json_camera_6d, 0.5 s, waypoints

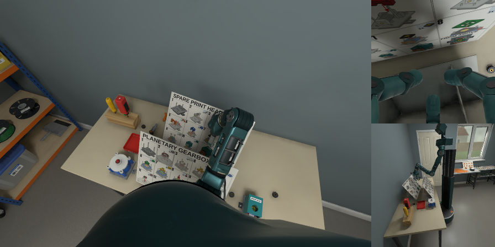R 133 73 737, -4 60 80, 35 76 -55, 32, tips 0 -24 152, 21 12 152, -21 12 153. Base. Camera 861, 0 -57 -82
{"arm": {"position": [0.133, 0.073, 0.737], "rotation": [0.935, -0.259, 0.243, 0.352, 0.761, -0.545], "gripper": 0.032, "thumb": [0.000, -0.024, 0.152], "index": [0.021, 0.012, 0.152], "middle": [-0.021, 0.012, 0.153]}, "base": [0.000, 0.000, 0.000]}

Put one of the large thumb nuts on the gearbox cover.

{"arm": {"position": [0.298, 0.179, 0.721], "rotation": [0.999, 0.018, 0.026, 0.000, 0.811, -0.585], "gripper": 0.032, "thumb": [0.000, -0.024, 0.152], "index": [0.022, 0.012, 0.153], "middle": [-0.021, 0.012, 0.153]}, "base": [0.000, 0.000, 0.000]}
